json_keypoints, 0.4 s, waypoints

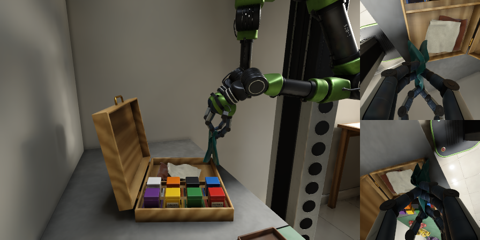R 317 54 186, 20 18 -96, -95 26 -15, 0, tips 0 -5 143, 12 7 145, -12 7 145. L 331 132 187, 14 -27 -95, 94 -27 22, 0, tips 0 6 144, 12 -8 146, -12 -8 146. Base. Camera 530 827 399, -8 -97 -22, -100 9 0
{"right": {"points": [293.6, 32.3, 302.0, 326.7, 51.4, 187.8, 307.6, 56.6, 184.9], "thumb": [0.0, -5.4, 142.9], "index": [11.5, 6.9, 145.2], "middle": [-11.5, 6.8, 144.9]}, "left": {"points": [313.3, 164.5, 301.3, 340.0, 129.3, 189.3, 321.2, 134.7, 184.9], "thumb": [0.0, 5.9, 144.3], "index": [11.5, -7.9, 146.4], "middle": [-11.5, -8.3, 145.9]}, "base": [0.0, 0.0, 0.000]}

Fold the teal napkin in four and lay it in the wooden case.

{"right": {"points": [261.7, 63.0, 289.4, 285.9, 89.8, 174.6, 266.2, 92.8, 172.8], "thumb": [0.0, 4.4, 137.9], "index": [11.5, -1.8, 141.3], "middle": [-11.5, -2.2, 140.9]}, "left": {"points": [271.0, 196.0, 290.9, 291.4, 168.4, 175.5, 271.9, 172.4, 172.8], "thumb": [0.0, 1.6, 142.7], "index": [11.5, -2.6, 144.1], "middle": [-11.5, -4.7, 144.7]}, "base": [0.1, 0.0, 0.000]}
